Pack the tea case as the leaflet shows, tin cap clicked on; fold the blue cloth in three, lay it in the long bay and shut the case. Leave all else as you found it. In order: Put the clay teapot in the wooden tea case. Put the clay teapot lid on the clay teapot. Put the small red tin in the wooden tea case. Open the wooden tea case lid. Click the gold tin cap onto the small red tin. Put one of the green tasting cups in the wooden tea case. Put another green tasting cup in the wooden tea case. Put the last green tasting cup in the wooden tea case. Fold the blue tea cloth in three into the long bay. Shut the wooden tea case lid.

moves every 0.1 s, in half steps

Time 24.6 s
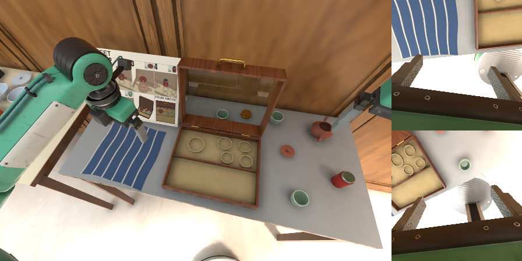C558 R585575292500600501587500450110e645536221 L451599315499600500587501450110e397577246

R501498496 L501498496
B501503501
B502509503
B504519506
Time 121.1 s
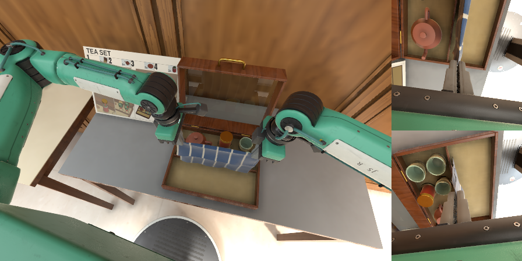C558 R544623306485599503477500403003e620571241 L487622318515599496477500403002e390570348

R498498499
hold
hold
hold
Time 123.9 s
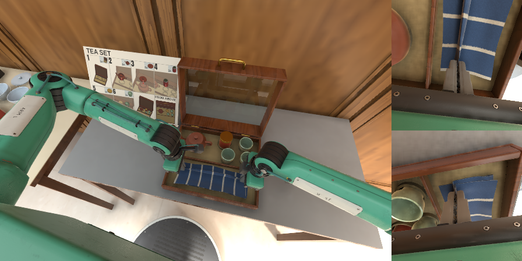C558 R542664300485599504478500403003e619588239 L485664312515599496478500403002e392592345

hold
L498500499
hold
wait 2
R499498502500500500507 L499500504500500500510
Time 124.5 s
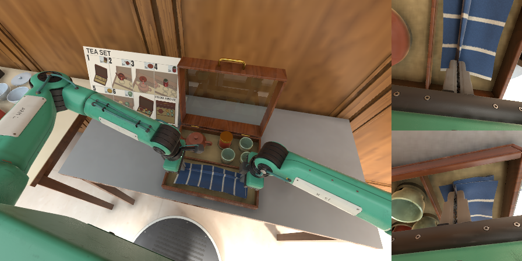C558 R542664300485599504477500403003e619588239 L485664312515599496478500403002e392592345

R500500506500500500515 L499500508500500500516
R501500511 L501500509
R501498511 L501498509
R501492509 L500492506
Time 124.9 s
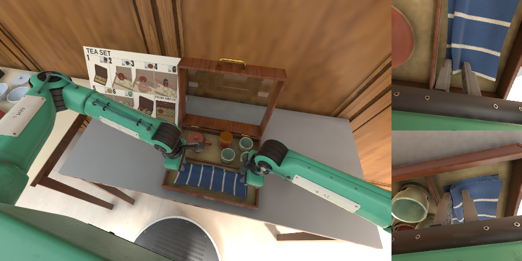C558 R543664302485599504477500403018e619588240 L486664314515599496478500403018e391592345

R500484506 L500482506
R500464506 L502460507
R504444506500500500505 L502438507
R517430499501500498500 L503416505e499450508
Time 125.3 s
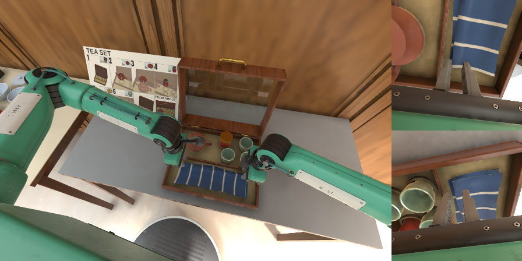C558 R544658304485599504477500403023e619585240 L486657315515599496478500403018e391588346

R533428490499500496510 L504402506e501442509
R559440482498500493500 L512392508e506440508
R581458479498500493511 L517390512e508442507
R598472478498500493500 L520388517e513438506
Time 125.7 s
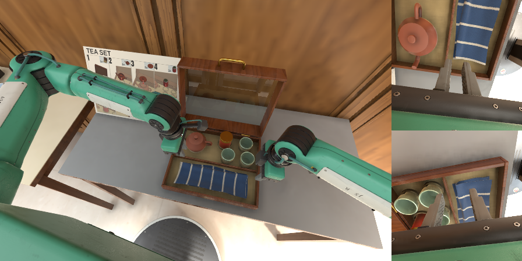C558 R555646301489599503477501403044e623578230 L488635317515599496477500403018e392576348

R603480478497500490512 L521390520
R603484478498500489500 L522390522
R603484478498500489510e509480437 L521390524
R600486479497500490500 L519390524e518440498
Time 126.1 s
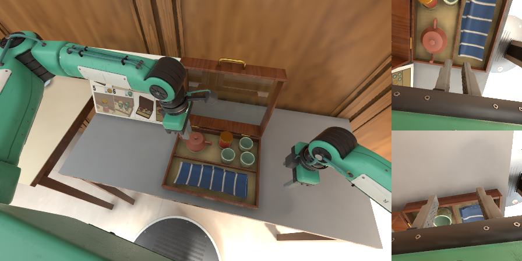C558 R577642296495600501477500403066e625575214 L493613322515599496477500403018e395564348

R591484480499500491504 L521390524
R569488483498500493500 L526392530504498499500
R546492488 L530400536506498500503
R521496494499500496500 L538408549510498501500
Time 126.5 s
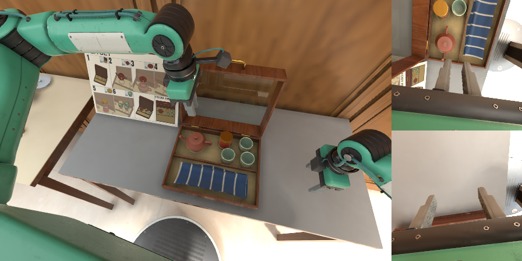C558 R592640292499600500477500403070e625573206 L498590328515599498478502402021e401551347

L545418562514498503500e552446490
R498498499 L553434575520498503500e559450488
L557452583524498504504e563460488
L561472588527498503500e570472488
